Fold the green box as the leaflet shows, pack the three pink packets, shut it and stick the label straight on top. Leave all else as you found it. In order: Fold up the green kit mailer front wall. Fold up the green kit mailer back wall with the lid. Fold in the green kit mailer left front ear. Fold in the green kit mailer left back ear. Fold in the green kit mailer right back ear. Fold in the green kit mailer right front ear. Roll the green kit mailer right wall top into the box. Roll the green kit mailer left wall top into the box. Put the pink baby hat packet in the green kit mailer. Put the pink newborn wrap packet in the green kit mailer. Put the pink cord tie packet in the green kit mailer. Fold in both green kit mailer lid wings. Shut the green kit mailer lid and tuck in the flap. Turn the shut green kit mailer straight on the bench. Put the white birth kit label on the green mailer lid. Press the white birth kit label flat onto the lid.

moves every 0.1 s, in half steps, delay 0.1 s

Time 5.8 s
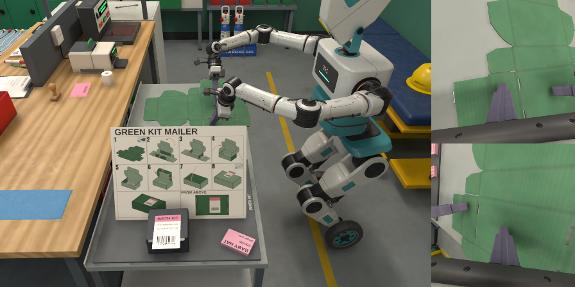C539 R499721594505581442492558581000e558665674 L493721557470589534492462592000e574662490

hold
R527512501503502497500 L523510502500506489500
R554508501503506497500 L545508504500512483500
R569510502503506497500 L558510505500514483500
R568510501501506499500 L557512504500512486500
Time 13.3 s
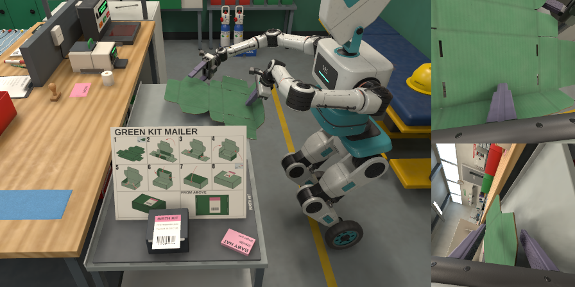C539 R466706618442520421497596527080e575678694 L536722599462587531498466594000e571654505

R498500490 L441448507500496508500
L425462512499496513500
R500500500 L424488513499494516500
L442512512500494514500e496506521
L463528507502498510500e496512513
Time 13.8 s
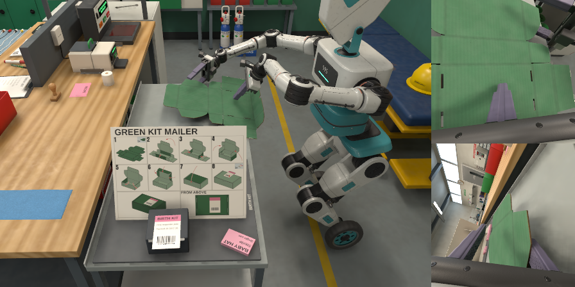C539 R465706617442520421497596526080e574679694 L519716602451583528497466594000e570653511

L483534503
R503498500502500504494 L494534500
R510492498509498520500 L499526499
R518486498515494536487
R525484499517492543500 L501518499499498499500
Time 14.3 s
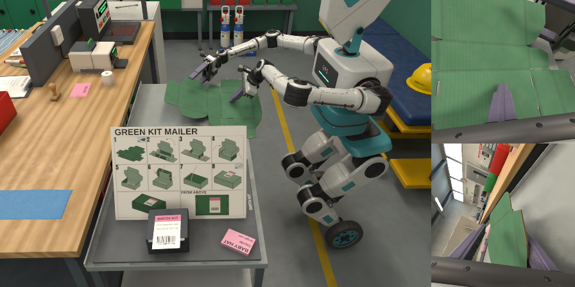C539 R468704616441516421482593532080e577681696 L516720603449581529499465594000e570655511

R530482498515492545479
R534476499514490543500
R538474498514486543492
R541474497514484543500
R542476496513482542492
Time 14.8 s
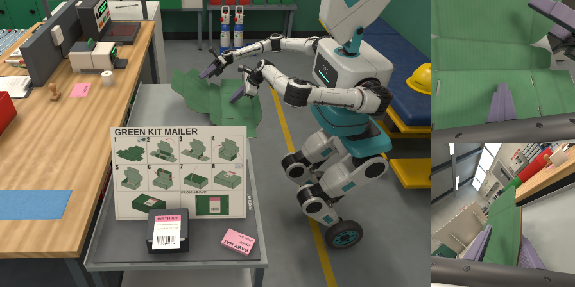C539 R477698616446502416441571539052e583687699 L516720603448581529498465594000e570655511

R544480497513480542500
R544484497513478542492
R545488499511478541500
R547490497512476539494
R549494497512476539500
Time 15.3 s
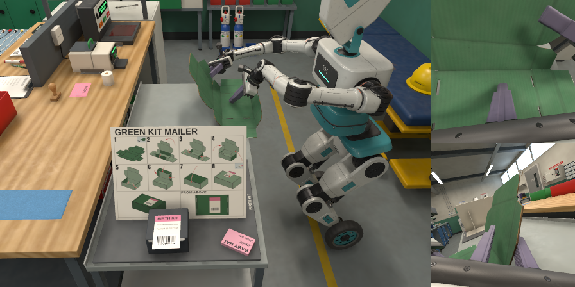C539 R490693616466494406412536530031e585690699 L516720603448581529498465594000e570655511

R549496497511474541493
R551500499511472538500
R550502500512470536491
R551506501512468536500e481494488
R547508500511470532484e478492488
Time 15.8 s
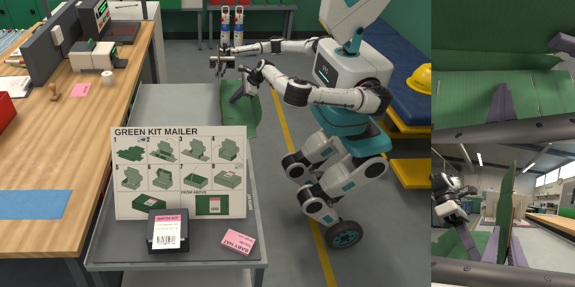C539 R504692616494497400400498506016e582690697 L516720603448581529498465594000e570655511

R524506501508482515500
R500504500501494499500
R493504499503498491500
R490504499503498491500
R490510499501500490500
